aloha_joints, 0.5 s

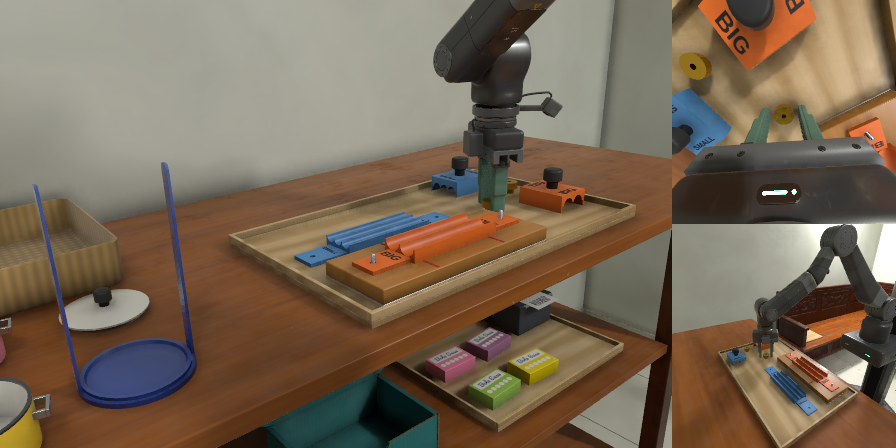R joints 7 57 68 0 55 -75, 649 -142 28, 0 0 -100, -92 38 0, 40. Torso joints 444. Camera -15 535 322, 81 -47 -33, -52 -86 -4
[0.130, 0.996, 1.183, 0.003, 0.959, -1.309, 0.36, 0.444]

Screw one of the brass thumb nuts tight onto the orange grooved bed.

[0.128, 0.990, 1.185, 0.003, 0.965, -1.317, 0.00, 0.444]
